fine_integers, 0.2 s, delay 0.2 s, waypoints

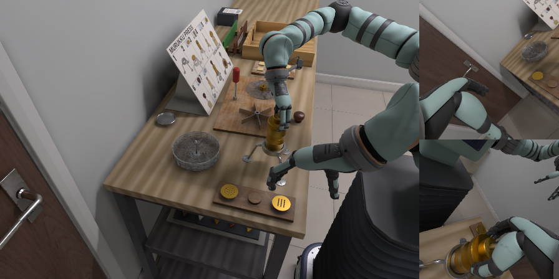R 438 -84 184, 0 -1 -100, -37 93 -1, 53, tips 13 5 105, 18 71 106, 3 72 105. L 380 259 320, 0 0 -100, -100 0 0, 81, tips 13 10 103, 18 -89 104, 3 -90 105. Base. Camera 440 589 709, 22 -70 -68, -96 -28 -2
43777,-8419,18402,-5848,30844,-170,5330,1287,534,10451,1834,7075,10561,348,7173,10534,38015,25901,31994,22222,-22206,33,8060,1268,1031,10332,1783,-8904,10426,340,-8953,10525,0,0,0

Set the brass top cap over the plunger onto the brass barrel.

43885,-8271,18368,-1776,31399,-46,4046,1361,500,10446,1831,7145,10558,366,7267,10533,38079,25984,31949,22221,-22208,-23,8060,1267,1031,10332,1784,-8904,10426,340,-8953,10525,-5,-19,-1
